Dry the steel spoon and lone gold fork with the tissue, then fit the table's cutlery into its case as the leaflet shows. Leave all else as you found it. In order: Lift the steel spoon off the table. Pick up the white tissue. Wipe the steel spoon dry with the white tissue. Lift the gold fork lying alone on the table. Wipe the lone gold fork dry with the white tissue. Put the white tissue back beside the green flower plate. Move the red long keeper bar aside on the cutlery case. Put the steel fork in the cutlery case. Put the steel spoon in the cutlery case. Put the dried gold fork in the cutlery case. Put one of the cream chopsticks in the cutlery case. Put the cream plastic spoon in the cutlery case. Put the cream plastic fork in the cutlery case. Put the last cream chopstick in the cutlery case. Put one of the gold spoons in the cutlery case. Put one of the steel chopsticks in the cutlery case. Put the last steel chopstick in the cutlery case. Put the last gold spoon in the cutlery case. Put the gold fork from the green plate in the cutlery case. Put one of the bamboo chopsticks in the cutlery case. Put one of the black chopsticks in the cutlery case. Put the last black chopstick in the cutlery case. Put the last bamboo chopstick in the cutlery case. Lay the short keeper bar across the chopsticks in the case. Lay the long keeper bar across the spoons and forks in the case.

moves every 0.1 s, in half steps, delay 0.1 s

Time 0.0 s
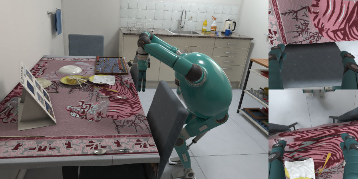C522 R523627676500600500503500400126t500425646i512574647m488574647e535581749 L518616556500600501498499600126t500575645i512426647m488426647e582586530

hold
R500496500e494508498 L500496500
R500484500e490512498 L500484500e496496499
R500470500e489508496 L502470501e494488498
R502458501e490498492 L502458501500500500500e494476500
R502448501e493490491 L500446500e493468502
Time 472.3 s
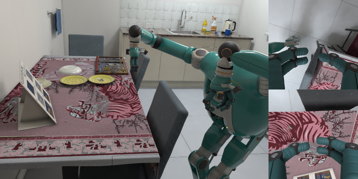C522 R506603581500600500517500402014t500484629i512515631m488514631e544570640 L588598449500600500408500461022t500520630i512482630m488482630e651559414

B516541500
B515540500
B515540500
B515539500
B515539500
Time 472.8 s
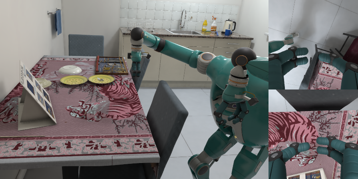C522 R510603556500600500517500401014t500484629i512515631m488514631e547570613 L591598424500600500408500461022t500520630i512482630m488482630e654559387

B515538500
B515537501
B514536501
B513535500
B512534500
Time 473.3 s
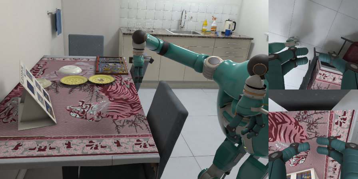C522 R512603536500600500517500402014t500484629i512515631m488514631e549570596 L594598404500600500408500461022t500520630i512482630m488482630e657559370

B512532500
B512531500
B512529500
B511527500
B510526500
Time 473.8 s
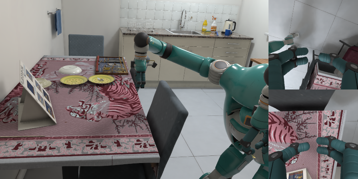C522 R514603516500600500517500402014t500484629i512515631m488514631e551570574 L596599384500600500408500461022t500520630i512482630m488482630e659559348

B509524500
B508522500
B507520500
B507518500
B506516500
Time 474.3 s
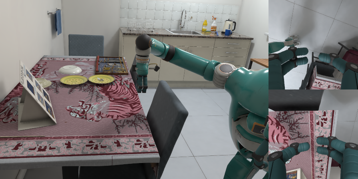C522 R516603504500600500517500402014t500484629i512515631m488514631e553570562 L598599372500600500408500461022t500520630i512482630m488482630e661559336

B505514501
B505512501
B504510500
B503508499
B502505500
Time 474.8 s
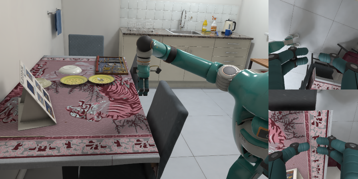C522 R517603496500600500517500402014t500484629i512515631m488514631e554570556 L599599364500600500408500461022t500520630i512482630m488482630e662559330

hold
hold
hold
B502500500
B507500500
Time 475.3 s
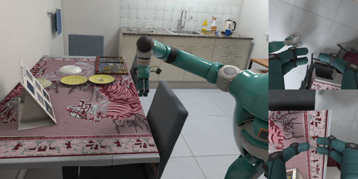C522 R517603496500600500518500402014t500484629i512515631m488514631e554570555 L599598364500600500408500461022t500520630i512482630m488482630e662559329

B515500500
B525499500
B534498500
B541497500
B548497501
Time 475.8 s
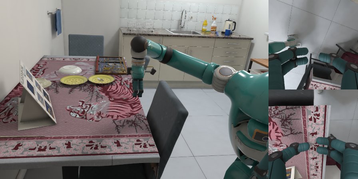C522 R506603490500600500518500402014t500484629i512515631m488514631e541570549 L588598359500600500408500461022t500520630i512482630m488482630e649559323

B554497501
B559497500
B563496500
B567496500
B570496501
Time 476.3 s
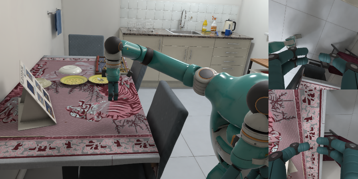C522 R478603477500600500518500402014t500484629i512515631m488514631e511570535 L560598345500600500408500461022t500520630i512482630m488482630e620559310

B571496500
B571496500
B570496500
B568496501
B564496501
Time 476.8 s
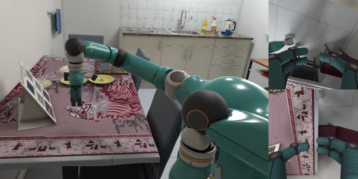C522 R446603463500600500518500402014t500484629i512515631m488514631e483570522 L529598331500600500408500460022t500520630i512482630m488482630e592559297

B560496500
B555497500
B549497500
B542497501
B535498500
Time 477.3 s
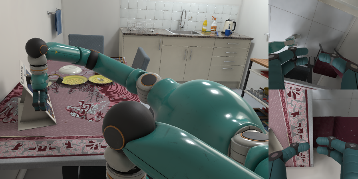C522 R417604449500600500518500402014t500484629i512515631m488514631e455570509 L500599318500600500408500460022t500520630i512482630m488482630e564559284

B526499500
B517499500
B509499500
hold
hold
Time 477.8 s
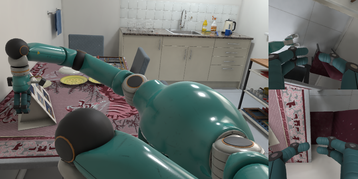C522 R406604444500600500518500402014t500484629i512515631m488514631e443570504 L489599312500600500408500460022t500520630i512482630m488482630e552559278

hold
hold
hold
hold
hold
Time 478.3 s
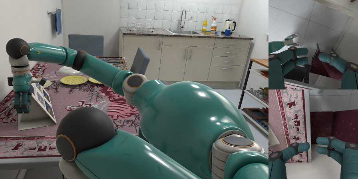C522 R406603444500600500518500402014t500484629i512515631m488514631e443570504 L489598313500600500408500460022t500520630i512482630m488482630e552559278

R499502502
R493516519
R484536540502500499500
R475560567504502501500
R467580590
R462590602504502501500
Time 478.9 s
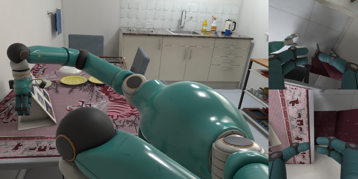C522 R403611452500600502517501402014t500484629i512515631m488514631e447570509 L489598312500600500408500460022t500520630i512482630m488482630e552559278

R461590605505502503500
R462590602505500503500
R464592600505500503500
R467600590506502500500
R470606579506502500500
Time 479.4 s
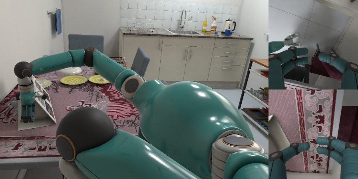C522 R392638481499600506516506401014t500484629i512515631m488514631e454571517 L489598312500600500408500460022t500520630i512482630m488482630e552559278

R477600558
R485586542503502503500
R492562523
R495538512502500501500
R498516507
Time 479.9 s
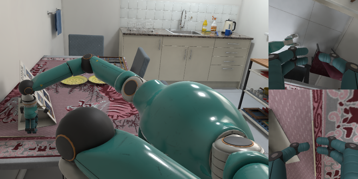C522 R387659493499600508514508401014t500484629i512515631m488514631e453578517 L489598312500600500408500460022t500520630i512482630m488482630e552559278

R501506502
hold
hold
R482504495i500501500m500501500
R460508492e474522474
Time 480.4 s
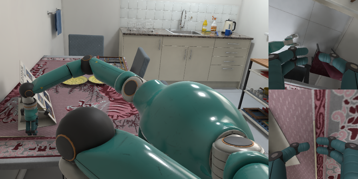C522 R386661494499600509514509401014t500484629i512515631m488514631e451581516 L489598312500600500408500460022t500520630i512482630m488482630e552559278

R445512490e464536462
R441514490
R460520492
R481518497
R494510502
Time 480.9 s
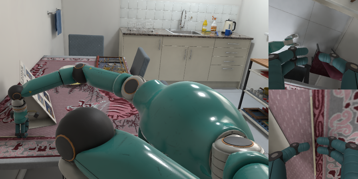C522 R374665491499600508515508401014t500484629i512515631m488515631e444589507 L489599312500600500408500460022t500520630i512482630m488482630e552559278

hold
R500500500
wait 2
R501504502
R501508502
R500510500
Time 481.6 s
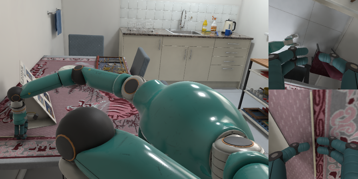C522 R374666492498600509514509401014t500484629i512515631m488515631e444590507 L489598312500600500408500460022t500520630i512482630m488482630e552559278

R500510500
R500508500
R500508500
R500508500
R500500500
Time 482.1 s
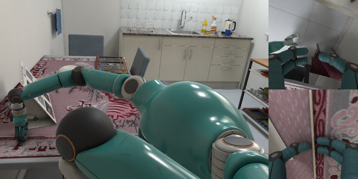C522 R374668492498600509514509401014t500484629i512515631m488515631e444591507 L489598312500600500408500460022t500520630i512482630m488482630e552559278

hold
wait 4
Rt500502500i500498500m500499500
R501500502t500505500i500495500m500495500
hold
Rt500504500i500495500m500495500
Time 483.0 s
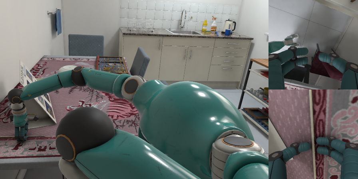C522 R374668492499600509514509401009t500487629i512513631m488513630e444591507 L489598312500600500408500460022t500520630i512482630m488482630e552559278

Rt500503500i500495500m500495500
Rt500503500i500495500m500495500
Rt500503500i500495500m500495500
Rt500499500i500499500m500499500
Rt500501499i500499499m500499499
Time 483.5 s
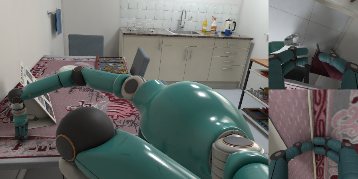C522 R374668492498600509514509401000t500490630i512507631m488508631e444591507 L489598312500600500408500460022t500520630i512482630m488482630e552559278

Rt500502498i500498498m500498498
Rt500503498
R500498500t500503498i500497499m500497499
R500496500
R500488500m500498499
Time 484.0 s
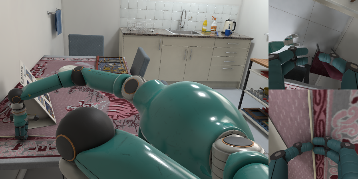C522 R374668492499600509514509401000t500490629i512507631m488507630e444590507 L489598312500600500408500460022t500520630i512482630m488482630e552560278

R500482500
R498472499
R499462498
R499468498
R500484500
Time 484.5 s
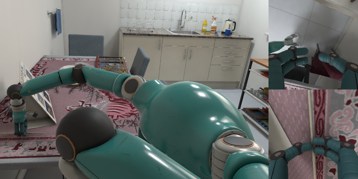C522 R374662492499600509515509401000t500490629i512507631m488507630e444588508 L489598312500600500408500460022t500520630i512482630m488482630e552559278

R500498500
hold
hold
R507490490
R517476472
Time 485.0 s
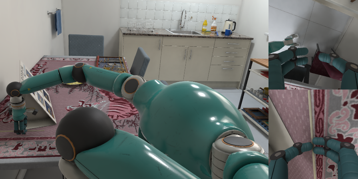C522 R374660492499600509514509401000t500490629i512507631m488507630e444587508 L489598312500600500408500460022t500520630i512482630m488482630e552559278

R531452448498498499500
R543430425496498499500
R550414413494498500500
R551408415493498498500
R549404416
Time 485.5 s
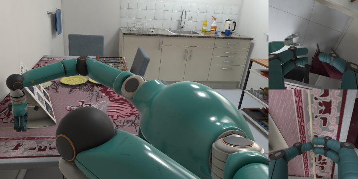C522 R386641473499600505516505401000t500490629i512507631m488507630e448577511 L489598312500600500408500460022t500520630i512482630m488482630e552559278

R548404418495500497500
R548404418493500498500
R548406420493498498500
R544418427495498497500
R536430438
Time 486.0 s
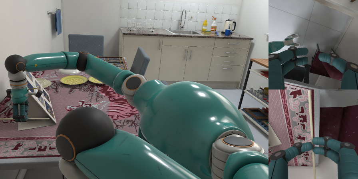C522 R398618453499600501518502402000t500490629i512507631m488507630e446573509 L489598312500600500408500460022t500520630i512482630m488482630e552559278

R525450456497500497500
R515470473
R507486488
R503494495
hold
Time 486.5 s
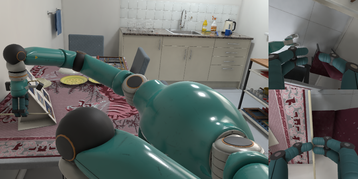C522 R403609445501600500518500402000t500490629i512507631m488507630e443572504 L489598312500600500408500460022t500520630i512482630m488482630e552559278

R500500500
hold
E491500
E471501
E442501
E411502
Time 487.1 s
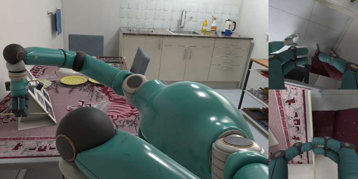C522 R403609445501600500518500402000t500490629i512507631m488507630e443572504 L489598312500600500408500460022t500520630i512482630m488482630e552559278

E383503
E360503
E345503
Rt500503499i500497498 E337503
E339504
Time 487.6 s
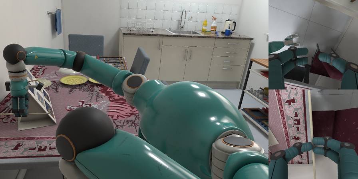C522 R403609445501600500518500402000t500490629i512507631m488507630e443572504 L489598312500600500408500460022t500520630i512482630m488482630e552559278

E349504
E366503
E391502
E422502
hold
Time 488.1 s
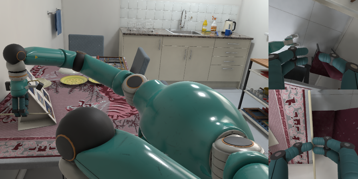C522 R403609445501600500518500402000t500490630i512507631m488507630e443572504 L489598312500600500408500460022t500520630i512482630m488482630e552559278

hold
hold
hold
hold
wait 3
B495500500
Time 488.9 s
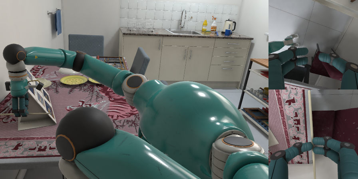C522 R403609445501600500518500402000t500490630i512507631m488507630e443572504 L489598312500600500408500460022t500520630i512482630m488482630e552559278

B487501500
B478502500
B469502500
Rt500503498i500497497m500499500 B461503500
B455503500
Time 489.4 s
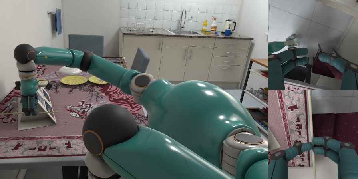C522 R414609450501600500518500402000t500490630i512507631m488507630e455572509 L500599318500600500408500460022t500520630i512482630m488482630e564559284

B448503500
B443504500
B438505500
B434505500
B431505500
